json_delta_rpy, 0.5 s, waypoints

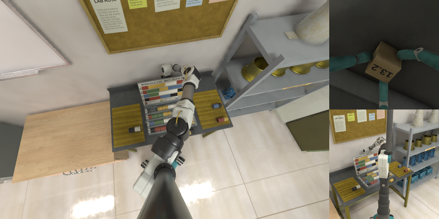R 332 -617 26, -22 24 -95, -74 -67 0, 48, tips 0 -28 199, 28 15 200, -28 15 200. Base. Head -57 68. Camera 5 -62 1182, 20 -31 -93, -84 -55 0

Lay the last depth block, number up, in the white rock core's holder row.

{"arm": {"position": {"x": 2.7, "y": -4.2, "z": 20.0}, "grip": 0.16, "thumb": {"thumb_x": 0.0, "thumb_y": 11.0, "thumb_z": -3.0}, "index": {"index_x": -16.0, "index_y": -8.0, "index_z": -4.0}, "middle": {"middle_x": 16.0, "middle_y": -8.0, "middle_z": -4.0}}, "base": {"forward": -0.1, "left": 0.9, "turn_left": 0.0}}
